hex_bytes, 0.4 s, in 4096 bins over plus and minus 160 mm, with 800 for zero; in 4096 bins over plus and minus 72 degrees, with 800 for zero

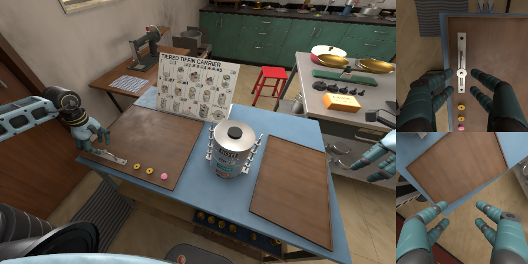R 443 350 197, 0 100 0, 85 0 53, 48, tips 19 -32 131, 19 32 131, -19 33 131, -19 -32 131. L -392 487 365, 0 100 0, 34 0 94, 29, tips 19 23 131, 19 -23 131, -19 -23 131, -19 23 131. Base. Head 16 48. Camera 583, 0 75 67, 100 0 0

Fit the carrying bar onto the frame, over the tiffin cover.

8008008008008008009028008008008008008008008008008008008008017FFA0B8057FE7FEBC3800800800800800800800800800800800800800800800800800
